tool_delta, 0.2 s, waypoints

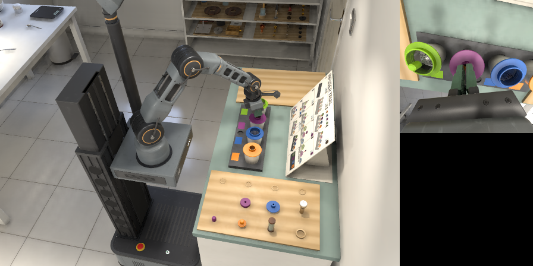R 179 1153 1179, 21 98 2, 12 -1 -99, 5. Base. Camera 1268, -6 73 68, 100 8 0

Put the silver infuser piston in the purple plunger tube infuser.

R500500500500500499517 B500500500
